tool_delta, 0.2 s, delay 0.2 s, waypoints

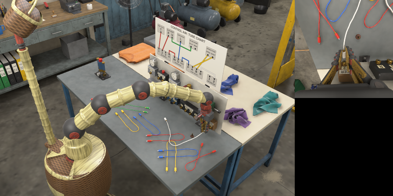R 359 1298 1318, 8 99 7, -63 0 78, 11. Base. Camera 1394, -1 61 79, 100 2 0

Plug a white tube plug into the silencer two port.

R494500500501501501489 B500500500
